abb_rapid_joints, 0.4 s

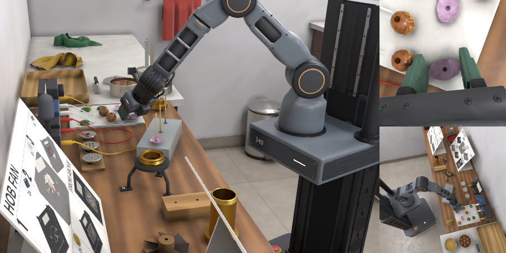R joints 33 39 103 101 -30 118, 468 -371 34, 11 -66 -74, -99 -16 -1, 47. Torso joints 484. Base. Camera 1089 912 576, -52 -77 -38, -84 55 3
MoveAbsJ [32.5,39.1,103.4,100.8,-30.3,117.8], vmax, fine, tool0;
g_MoveTo 47.2;
Set_torso [484.1];
Set_base [0.0,0.0,0.0];

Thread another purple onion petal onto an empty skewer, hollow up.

MoveAbsJ [31.1,27.2,107.4,110.8,-31.0,104.6], vmax, fine, tool0;
g_MoveTo 44.7;
